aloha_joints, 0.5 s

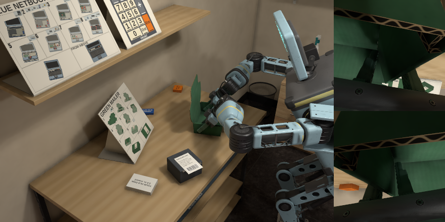R joints 122 27 -93 104 47 -83 -104, 618 -98 32, 63 -7 -77, -5 99 -13, 22. L joints 123 29 -94 107 49 -83 -97, 607 110 36, 62 7 -78, -4 100 6, 40. Torso joints 296. Base. Camera 348 1494 1075, 25 -79 -55, -96 -29 -2
[2.146, 0.509, -1.648, 1.869, 0.854, -1.454, -1.689, 0.36, 2.121, 0.465, -1.631, 1.811, 0.829, -1.451, -1.817, 0.20, 0.296, 0.000, 0.000, 0.000]

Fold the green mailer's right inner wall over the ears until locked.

[2.145, 0.541, -1.631, 1.901, 0.825, -1.427, -1.668, 0.36, 2.095, 0.462, -1.661, 1.809, 0.768, -1.430, -1.790, 0.20, 0.296, 0.000, 0.000, 0.000]
